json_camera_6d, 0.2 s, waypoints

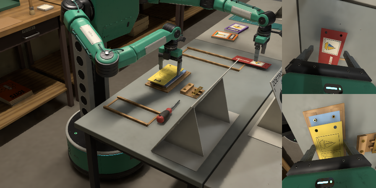R 145 -122 1780, 0 84 54, 82 31 -48, 94. L 649 -212 1915, 1 84 54, -57 45 -69, 104. Base. Camera 897, 0 -85 -53
{"right": {"position": [0.145, -0.122, 1.780], "rotation": [0.572, -0.445, 0.689, 0.820, 0.306, -0.483], "gripper": 0.094}, "left": {"position": [0.649, -0.212, 1.915], "rotation": [0.821, 0.301, -0.486, -0.572, 0.446, -0.689], "gripper": 0.104}, "base": [0.000, 0.000, 0.000]}

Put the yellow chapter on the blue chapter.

{"right": {"position": [0.152, -0.126, 1.790], "rotation": [0.572, -0.444, 0.690, 0.820, 0.306, -0.483], "gripper": 0.089}, "left": {"position": [0.646, -0.198, 1.922], "rotation": [0.821, 0.299, -0.487, -0.570, 0.374, -0.731], "gripper": 0.104}, "base": [0.000, 0.000, 0.000]}
